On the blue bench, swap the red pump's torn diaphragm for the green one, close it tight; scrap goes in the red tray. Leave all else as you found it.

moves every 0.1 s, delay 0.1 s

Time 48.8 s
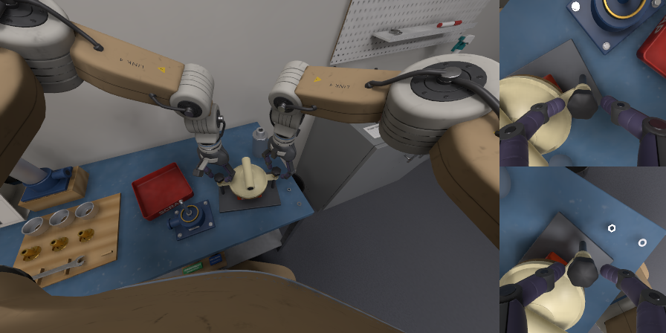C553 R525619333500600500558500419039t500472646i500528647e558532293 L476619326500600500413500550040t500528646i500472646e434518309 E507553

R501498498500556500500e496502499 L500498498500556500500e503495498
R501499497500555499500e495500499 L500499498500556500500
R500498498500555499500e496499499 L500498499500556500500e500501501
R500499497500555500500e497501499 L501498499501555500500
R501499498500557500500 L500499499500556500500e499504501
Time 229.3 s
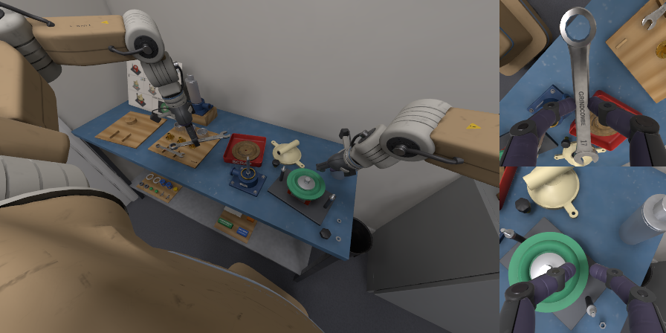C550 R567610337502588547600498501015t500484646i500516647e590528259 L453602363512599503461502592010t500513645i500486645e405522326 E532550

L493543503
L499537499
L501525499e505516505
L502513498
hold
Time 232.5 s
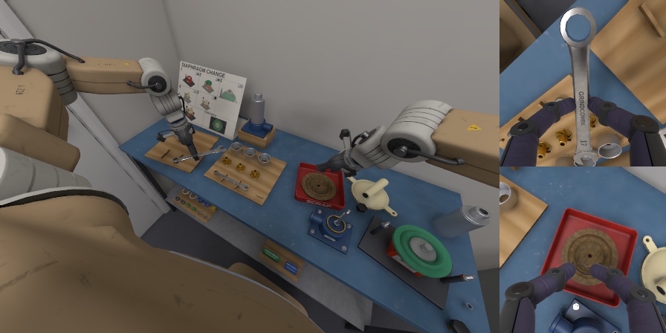C550 R568610337502588547600497501015t500484646i500516647e588528260 L448623366511599504461501592010t500513645i500486645e403532329 E532550

B504539507
B503530505
B502520503
B501510501
hold
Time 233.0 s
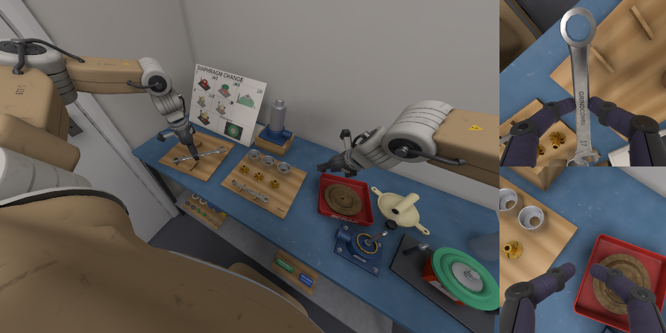C550 R568610337502588547600497501015t500484646i500516647e591528258 L448623366511599504461501592010t500513645i500486645e405532327 E532550

hold
hold
hold
hold
hold
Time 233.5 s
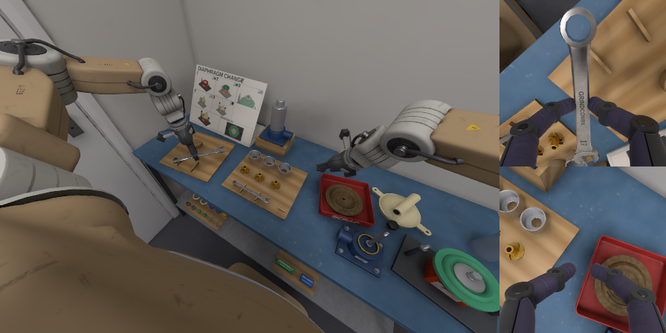C550 R567611337502588547600498501015t500484646i500516647e590528259 L448623366511599504461501592010t500513645i500486645e404532328 E532550

hold
L493503503500509500500
L484509509500520499500
L476515514500530498500
L472517517501536498500e510513506
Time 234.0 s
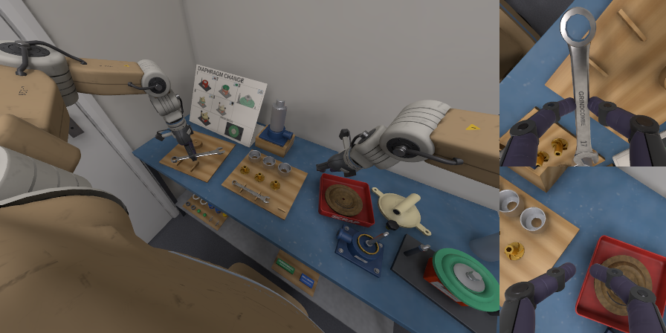C550 R567611337502588547600498501015t500484646i500516647e590528259 L444625368512599502473501596010t500513645i500486645e405533328 E532550

L471519519501539497500e517516509
L472519517501537497500e523516512
L476514514502530497500e523517512
L484507509502521498500e520515509
L491504503501512499500e515510506
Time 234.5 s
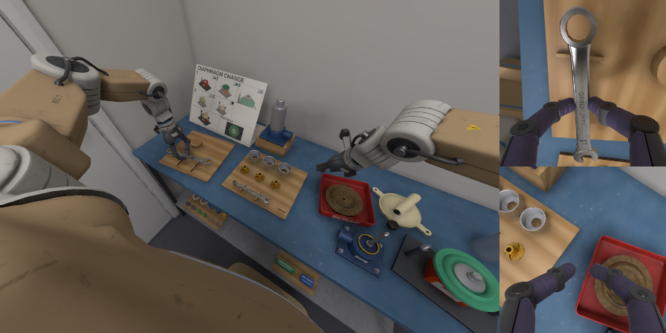C550 R568611337502588547600498501015t500484646i500516647e590528258 L431636377516598493535501594010t500513645i500486645e413540332 E532550

hold
hold
hold
L500498498
hold
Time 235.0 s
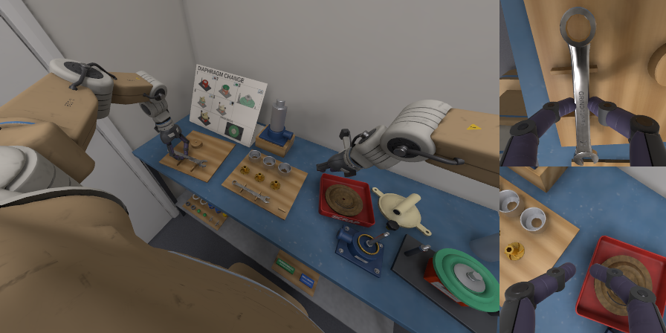C550 R568610337502588547600498501015t500484646i500516647e590528258 L428637379517598492544500590010t500513645i500486645e415542334 E532550

L498500497501499500500
L495504494501498501500
L494508493501498501500
L497512495
L500511497
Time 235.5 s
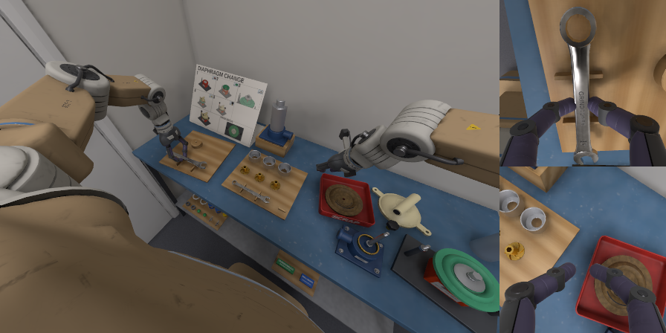C550 R568610337502588547600498501015t500484646i500516647e590528258 L427639378516599494543499590010t500513645i500486645e413543333 E532550

L501509498
L500505498t500488495i500521490
Lt500501500i500501500
Lt500502500i500498500
L500499498t500503500i500496500
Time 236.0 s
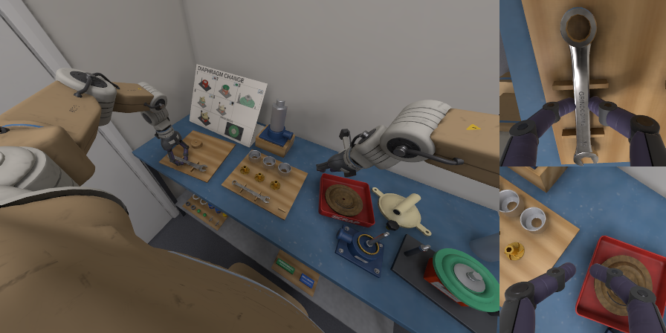C550 R568610337502588547600498501015t500484646i500516647e590528258 L426644378516599494542499591012t500514645i500485646e414546333 E532550

Lt500505500i500495500
Lt500507500i500495500
Lt500505501
Li500498501
hold
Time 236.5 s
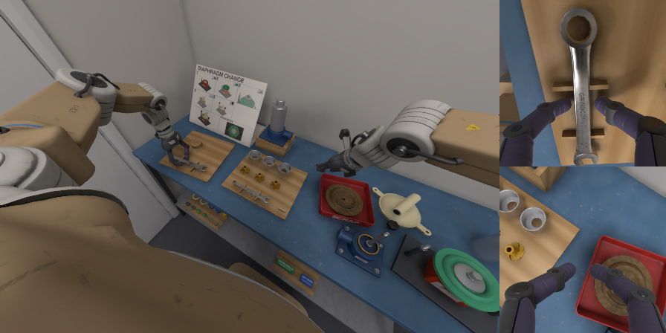C550 R568611337502588547600498501015t500484646i500516647e590528258 L426644378516599494542499591027t500522646i500479646e414546333 E532550

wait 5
L500497497
hold
L500498498
hold
hold
L500488498
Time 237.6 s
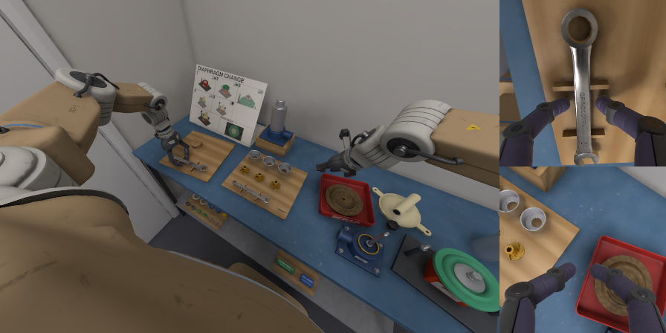C550 R568610337502588547600498501015t500484646i500516647e590528258 L426644378516599494542499591028t500523646i500478647e414546333 E532550

L500478498
L507472496503500500500
L517474494505500499500
L533480491506499499500
L547486489507499499500
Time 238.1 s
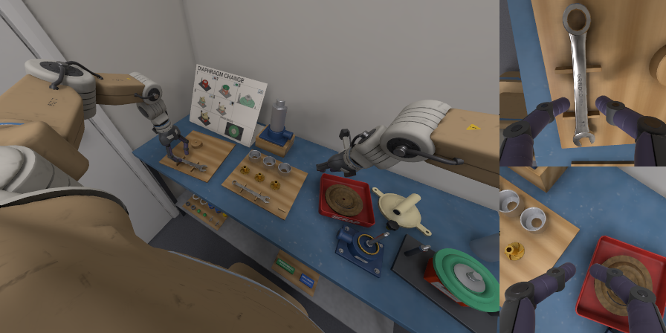C550 R568610337502588547600498501015t500484646i500516647e590528258 L430634377516599499542494590028t500523646i500478647e406539329 E532550

L556489488508499498500
L557490487508500498500
L556490487508500498500
L555490488508499498500e519497511
L556491487508499497500e525497513
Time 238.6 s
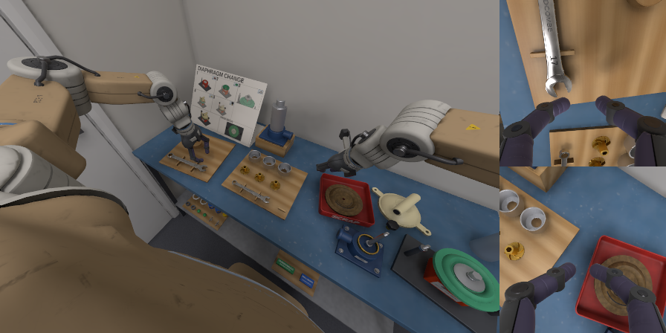C550 R568611337502588547600498501015t500484646i500516647e590528259 L456630372518598512541482589028t500523646i500478647e407539330 E532550

L557490487509500498500
L557490487509500498500
R500499498 L554491487508499498500
L553491488508499498500
L550491489508500498500
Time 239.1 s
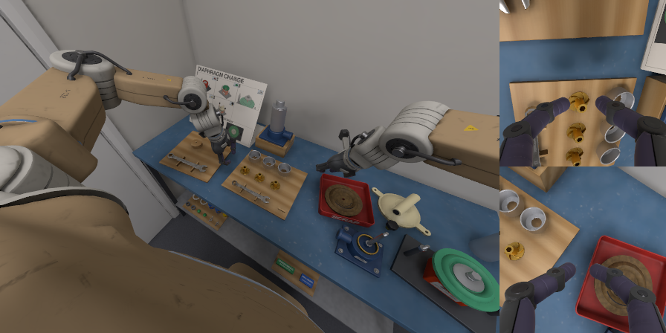C550 R567611337502588547600498501015t500484646i500516647e589528259 L487626366521594528539466586028t500523646i500478647e426538337 E532550

L543492490507500498500
L532494492505500499500e531499504
L516496495e518497502
hold
L500498499
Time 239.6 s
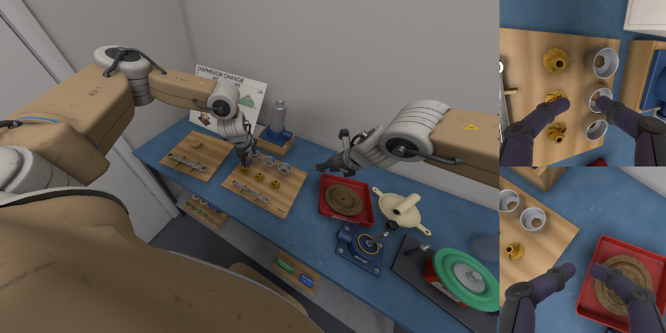C550 R567611337502588547600498501015t500484646i500516647e589528259 L504623363523591536538458583028t500523646i500478647e438537339 E532550

hold
hold
B503494493
B507484482
B512472469
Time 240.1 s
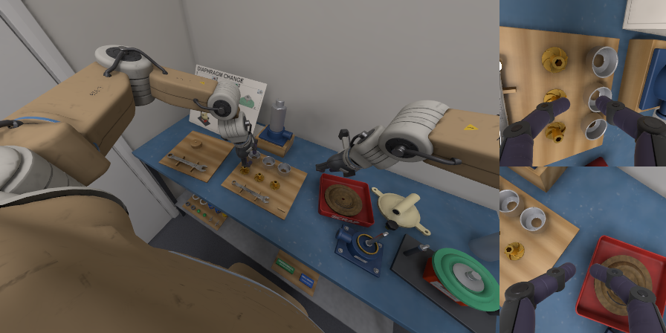C550 R567611337502588547600497501015t500484646i500516647e590528259 L504623363523591536538458583028t500523646i500478647e440537339 E532550

B517462457
B520452446
B523445438
B525439432
B525438430
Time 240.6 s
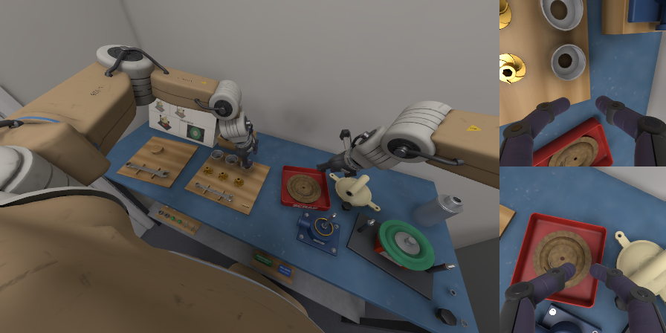C550 R568611337502588547600498501015t500484646i500516647e591528258 L505623363523591535538458583028t500523646i500478647e440537339 E532550

B525438430
B524441434
B522447441
B519453448
B515465460
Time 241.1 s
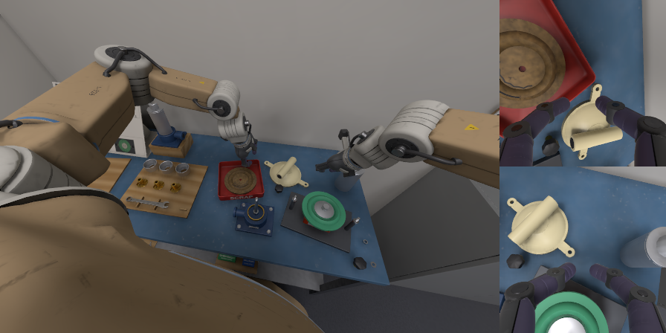C550 R566611337501588547600498501015t500484646i500516647e591528257 L503623363522591535538458583028t500523646i500478647e442537340 E532550

B511476472
B506487485
hold
hold
hold
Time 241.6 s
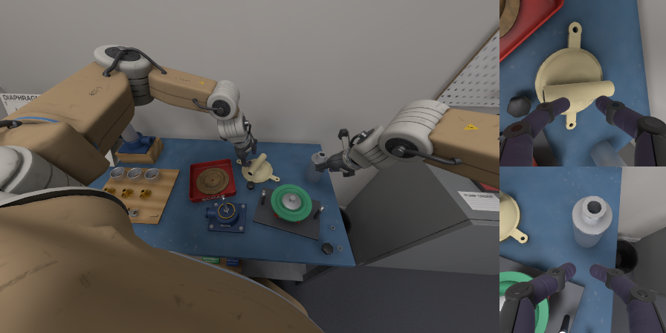C550 R566611337501588547600498501015t500484646i500516647e588528259 L503623363522591536538458583028t500523646i500478647e437537339 E532550

hold
hold
hold
hold
L502498500495489498500t500502500i500498500
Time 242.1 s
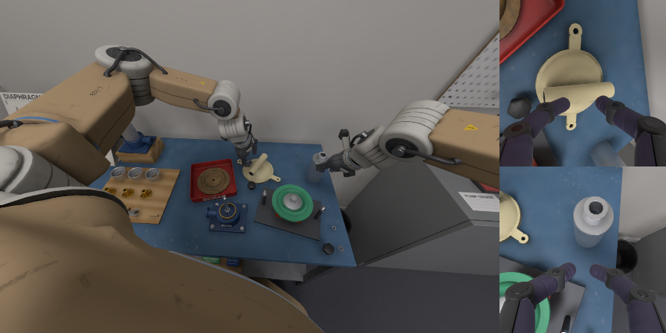C550 R567611337502588547600498501015t500484646i500516647e589528259 L504623363523591536538458583028t500523646i500478647e438537339 E532550

L505498501489478496500t500504500i500496500
L507498502486470495500
L507498502485466496500t500504500i500496500
L507498502485465497500
L507498502486464498500t500504500i500496500
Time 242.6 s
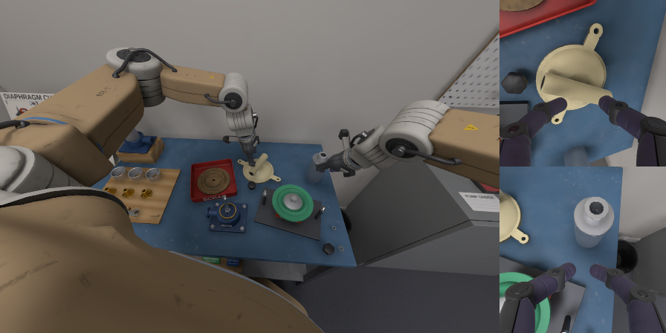C550 R567611337502588547600498501015t500484646i500516647e589528259 L506623365516595526501473596036t500527646i500474647e445538339 E532550

L506498502487464499500
L506498502488464500500t500504500i500495500e531498495
L507499502488463501500e539493494
L507498502489464502500t500504500i500496500e541491491
L506498502491468503500e541495488
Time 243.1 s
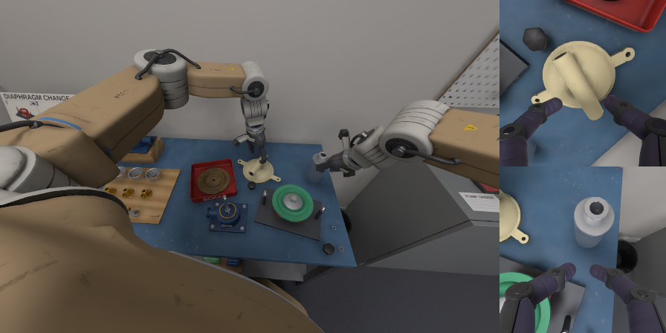C550 R567611337502588547600498501015t500484646i500516647e589528259 L509624366506599509440496580047t500532646i500468647e459538337 E532550

L505497502494474503500e537499487
L502498500497485503500e527502489
L500498498499495501500
hold
L499498498
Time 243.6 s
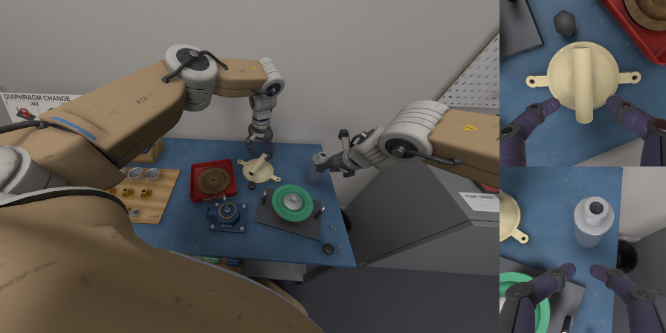C550 R567611337502588547600498501015t500484646i500516647e589528259 L511624367500600500415500553052t500535646i500466647e472536333 E532550

hold
hold
hold
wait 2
L498499497
hold
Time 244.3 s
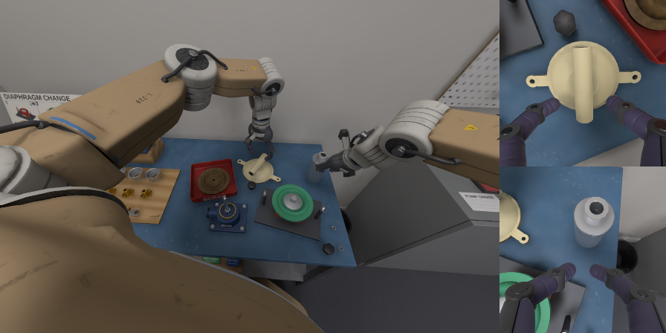C550 R567611337502588547600498501015t500484646i500516647e589528259 L511624367500600500415500553052t500535646i500466647e472536333 E532550

hold
hold
L500509497
L500519498t500499500i500502500
L500523498t500493499i500510498
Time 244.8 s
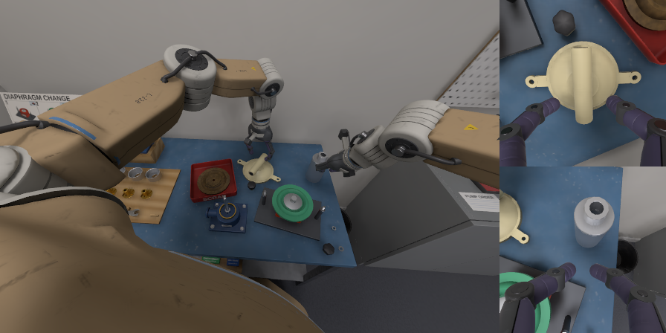C550 R567611337502588547600498501015t500484646i500516647e589528259 L511625367500600500415500553052t500535646i500466647e472537333 E532550

L500520498t500495500i500505500
L499518498501499500500t500488497i500517495
L499515498t500499500i500499500
L499509498t500502501i500496501
hold
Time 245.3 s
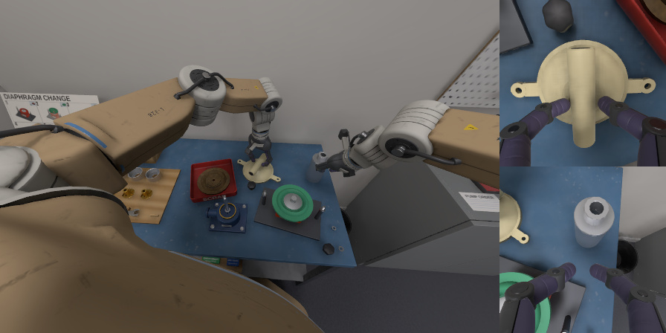C550 R567611337502588547600498501015t500484646i500516647e589528259 L511636367500600500415500552030t500525645i500479644e475545331 E532550

hold
L499498497t500494500i500506500
Lt500496499i500505499
Lt500483494i500525491
Lt500495500i500504500
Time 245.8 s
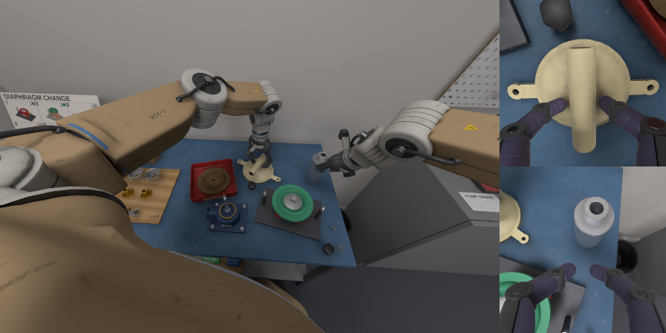C550 R567611337502588547600498501015t500484646i500516647e589528259 L511637368500600500415500552033t500525646i500476646e475546331 E532550

Lt500500501i500501501
Lt500484494i500523491
Lt500469484i500543474
Lt500463477i500550463
Lt500464478i500549464
Lt500463478i500550464
Li500550463
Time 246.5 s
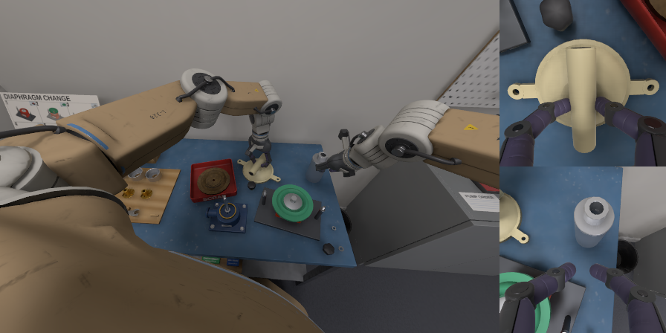C550 R567611337502588547600498501015t500484646i500516647e589528259 L511637368500600500415500552022t500520644i500481645e475546331 E532550

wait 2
R510499497500500499500 L499488497
R521498495500500498500 L499478497
R532498493500501497500 L499469497500499500500
R540498491500501496500 L499463496500498500500
R545498491499501496500 L500454496500497500500e498473502
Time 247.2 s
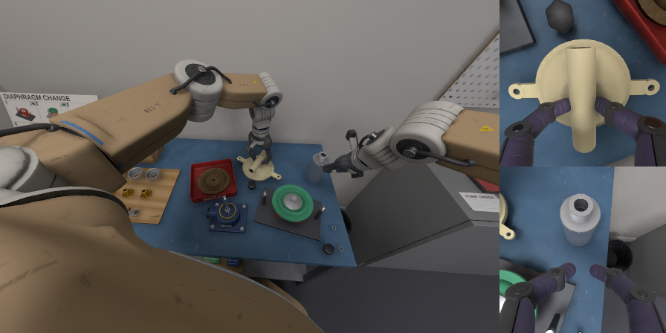C550 R574611336504588547600495501015t500484646i500516647e593527257 L511631367500600500414500552022t500520644i500481645e473541332 E532550

R547498491499501496500 L502449493500496500500e499464497
R544499491499501496500 L507454481500494501500e500462496
R540499491500501496500 L514462468499493501500e503465493
R531499492500501496500 L521477456499494500500e508477492
R522498495 L525490451499495500500e512489492
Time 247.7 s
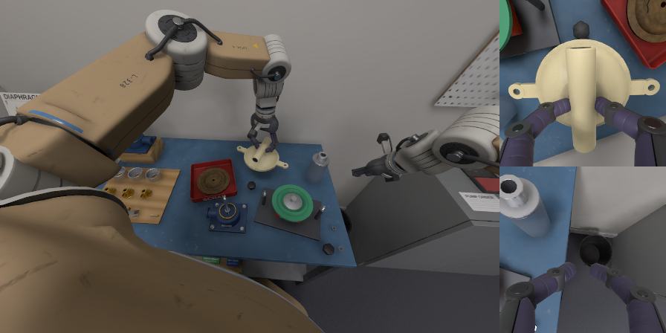C550 R597611332511588546599488499015t500484646i500516647e602526251 L514609361500600501410500544022t500520644i500481645e470523332 E532550

R512498497 L526498449499495500500e517493490
R504498498500501499500 L526499450500495500500e522496488
L526498450500495500500e523501488
L526498450499495500500e525499485
R499499499500500500500 L525498453499495499500e525496483
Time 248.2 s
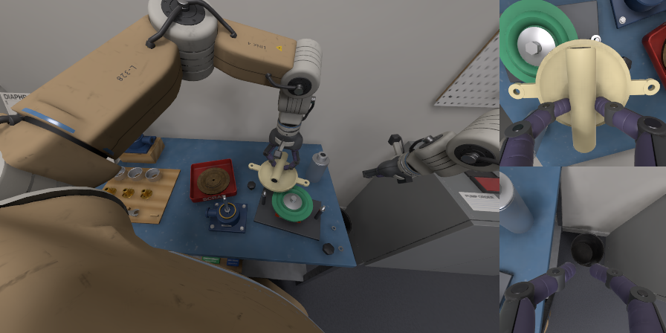C550 R603611331514588545599485498015t500484646i500516647e604526250 L528607336500600501407499536022t500520644i500481645e477519328 E532550

L522499458500496499500e524499483
L515502470500497500500e517503488
L508505481499498500500e512507493
L503504492e505506498
Le502502499
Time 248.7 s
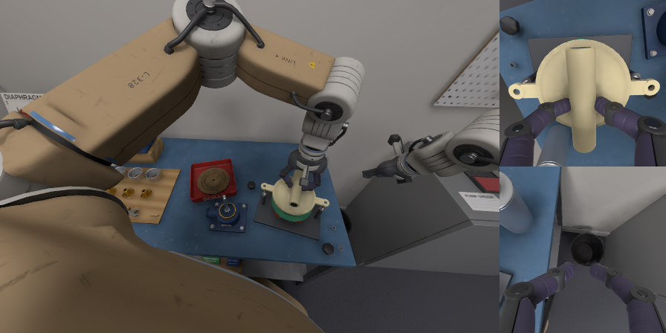C550 R603611332514588545599486498015t500484646i500516647e603526250 L537609319500600501404499529022t500520644i500481645e487519321 E532550

hold
hold
hold
hold
R499498499 L498498500
L498498501
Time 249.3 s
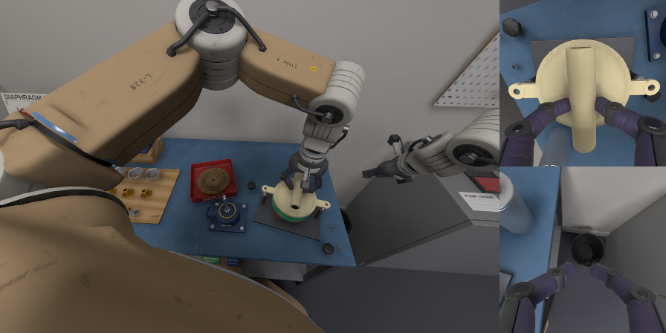C550 R603611332514588545599486498015t500484646i500516647e603526250 L538609318500600500404500529022t500520644i500481645e487519321 E532550

R498498499
hold
hold
hold
L499500499500499499500
L499503500
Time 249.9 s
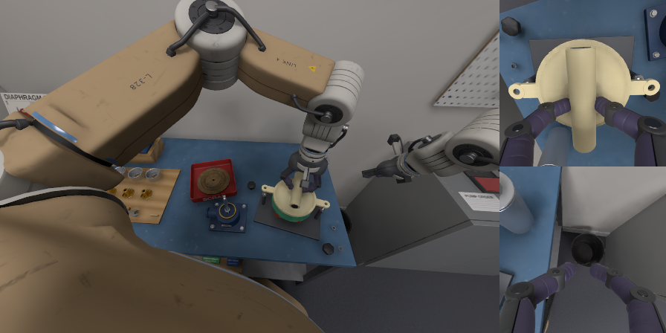C550 R603611332514588545599486498015t500484646i500516647e603526250 L538609318500600500404500529022t500520644i500481645e487519321 E532550

L499504500499499499500
L499504500
L499504499
L499505499
L499504499
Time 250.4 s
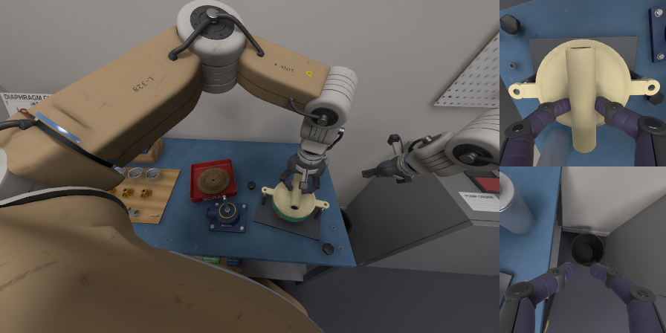C550 R603611332514588545599486498015t500484646i500516647e603526250 L538612319501600499404501528022t500520644i500481645e487522322 E532550

L499504499
L499505498
L499505498
L499505499
R499498499 L499504499
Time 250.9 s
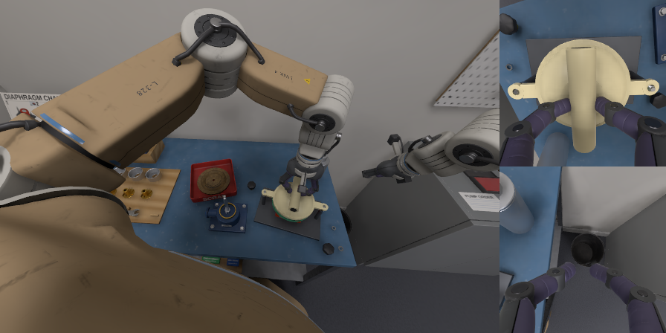C550 R603611332514588545599486498015t500484646i500516647e603526250 L538615318501600499404501528022t500520644i500481645e487524322 E532550

hold
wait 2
L499499500t500471486i500541475
Lt500490496i500516494
Lt500501500i500499500
Lt500503500i500497500
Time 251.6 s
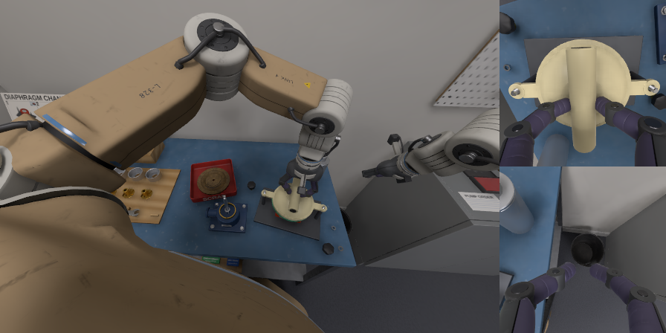C550 R603611332514588545599485498015t500484646i500516647e603526251 L538617319501600499404501528025t500521645i500480645e487525322 E532550

Lt500504500i500496500
Lt500507501i500493501
Lt500506501i500493501
L498499498i500495501
hold
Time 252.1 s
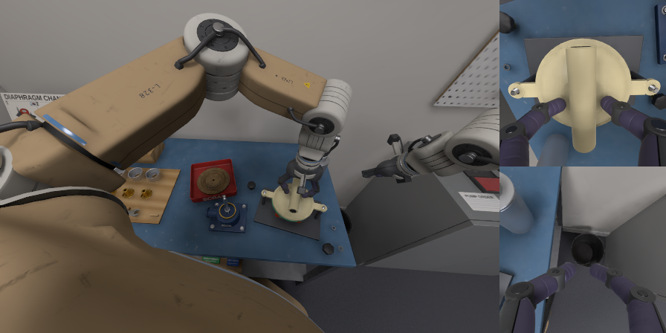C550 R603611332514588545599486498015t500484646i500516647e603526250 L538617319501600499404501528040t500529645i500473646e487525322 E532550

hold
hold
R492502490498502502500t500499500i500501500 L499489499
R484506481495504504500t500496500i500504500 L498479500
R476509471493506505500 L492476504500494500500
R471511466491508506500t500495500i500505500 L484481510500486500500t500501500i500499500
